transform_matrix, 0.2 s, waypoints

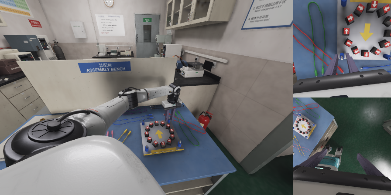R 336 -164 525, 0 0 -100, 0 -100 0, 128. L 578 408 43, -1 0 -100, -95 31 1, 32. Base. Head 54 32. Camera 123 72 574, 50 68 -53, 81 -59 0
right matrix: 1.000 0.000 0.000 0.336 0.000 -1.000 0.000 -0.164 0.000 0.000 -1.000 0.525; gripper: 0.128
left matrix: -0.314 -0.949 -0.007 0.578 -0.949 0.314 0.005 0.408 -0.002 0.008 -1.000 0.043; gripper: 0.032
base: 0.000 0.000 0.000
head: 0.938 0.558

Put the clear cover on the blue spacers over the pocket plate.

right matrix: 1.000 0.000 0.000 0.335 0.000 -1.000 0.000 -0.164 0.000 0.000 -1.000 0.525
left matrix: -0.298 -0.955 -0.007 0.573 -0.955 0.298 0.004 0.410 -0.002 0.008 -1.000 0.072; gripper: 0.050
